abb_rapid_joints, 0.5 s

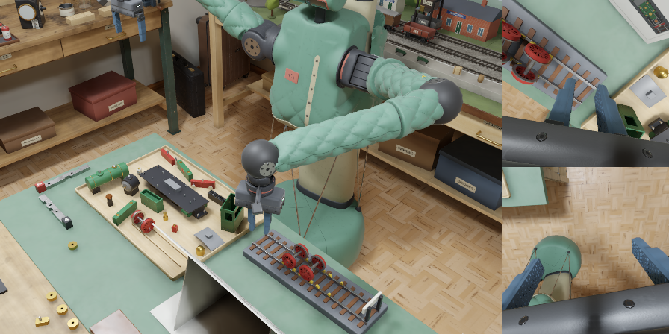R joints -5 118 29 115 -55 96 -145, 559 -450 330, 0 0 -100, 0 -100 0, 110. L joints 119 43 -119 81 -69 85 51, 896 357 141, 0 0 -100, 33 -95 0, 26. Torso joints 468. Base. Camera 1679 924 1047, -64 -49 -60, -61 79 1
T_ROB_R: MoveAbsJ [-5.4,118.4,28.7,114.7,-55.0,96.0,-144.7], vmax, fine, tool0;
T_ROB_R: g_MoveTo 110.0;
T_ROB_L: MoveAbsJ [118.9,43.1,-119.3,80.9,-68.5,85.0,50.6], vmax, fine, tool0;
T_ROB_L: g_MoveTo 25.9;
Set_torso [468.4];
Set_base [0.0,0.0,0.0];

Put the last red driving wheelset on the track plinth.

T_ROB_R: MoveAbsJ [-5.3,118.4,28.7,114.8,-55.1,96.0,-144.6], vmax, fine, tool0;
T_ROB_L: MoveAbsJ [117.2,31.1,-119.2,75.6,-64.3,82.8,80.8], vmax, fine, tool0;
